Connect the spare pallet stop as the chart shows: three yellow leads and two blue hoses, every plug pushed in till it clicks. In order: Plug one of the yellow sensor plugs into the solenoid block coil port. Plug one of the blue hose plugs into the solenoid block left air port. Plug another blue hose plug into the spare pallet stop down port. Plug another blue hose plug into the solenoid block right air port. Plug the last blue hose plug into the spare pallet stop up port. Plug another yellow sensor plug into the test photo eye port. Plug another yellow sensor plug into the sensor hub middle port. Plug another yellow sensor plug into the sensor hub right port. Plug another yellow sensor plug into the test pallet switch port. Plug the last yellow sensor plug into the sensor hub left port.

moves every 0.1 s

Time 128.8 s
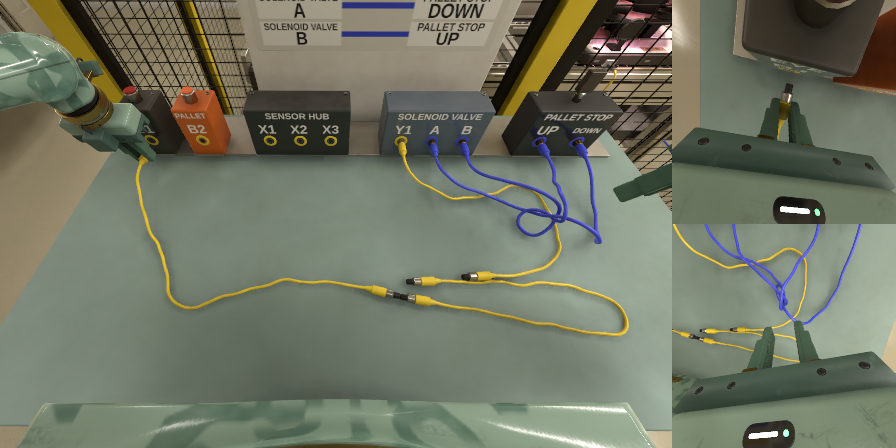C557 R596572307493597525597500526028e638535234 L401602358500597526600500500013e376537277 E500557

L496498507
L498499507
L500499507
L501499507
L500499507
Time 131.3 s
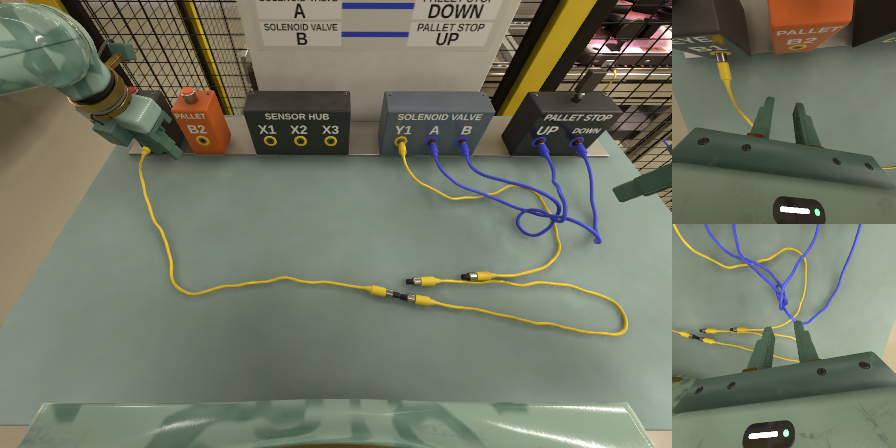C557 R596572307493597525597500526028e638535235 L423592348508597525594501466027e376534277 E500557

L553494468499523499500e504496505
L553495467499523499500
L553495467500524499500
L552497467500524500500
L552499467499523500500
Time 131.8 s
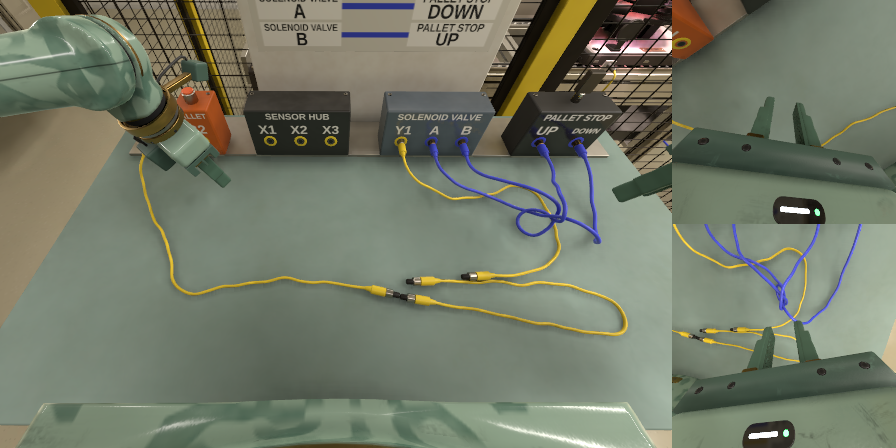C557 R596572307493597525597500526028e638535235 L451590331518597519571501429027e380532281 E500557

L552500468499523499500
L552501467499523499500
L552502466500523499500
L551502467500523499500
L551503468500523500500
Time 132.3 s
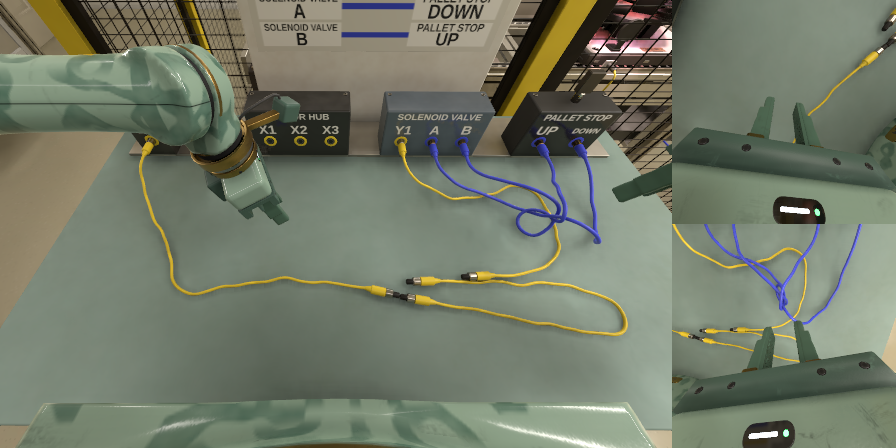C557 R596572307494597525597500526028e638535235 L480591314524597509535501406027e394533294 E500557

L551504467500523500500
L551505467499523499500
L550505468499522499500
L550505468500522499500
L545505471500520499500
